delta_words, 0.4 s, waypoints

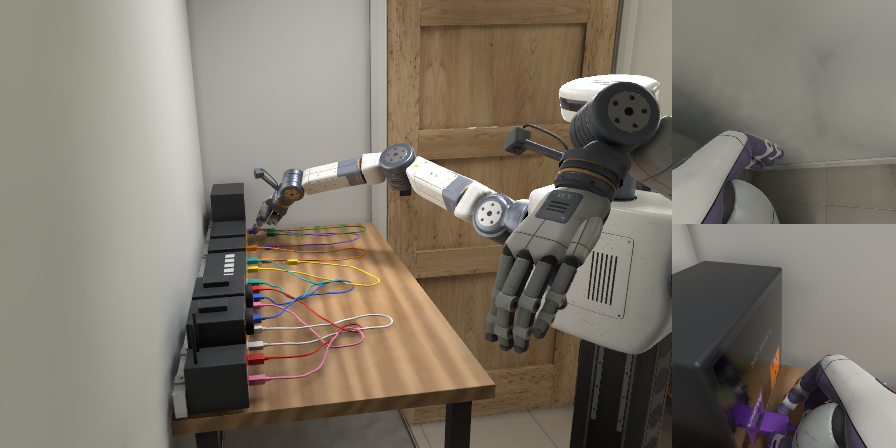R -262 509 1661, -56 82 -7, -9 2 100, 6, tips 13 32 124, 16 61 126, 7 45 62, -10 43 55, -22 42 51. L 201 272 547, 0 100 0, 77 0 64, 96, tips 15 12 123, 21 -106 124, 4 -106 125, -13 -107 122, -28 -104 102. Base. Camera 551, -1 29 96, 100 2 0

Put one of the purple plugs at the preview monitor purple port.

R left 10 down 5 near 6 tipaway 0 close 6t505526490i505471487m500500500r500500500l501499500 L left 3 down 1 tipaway 0 B500500500
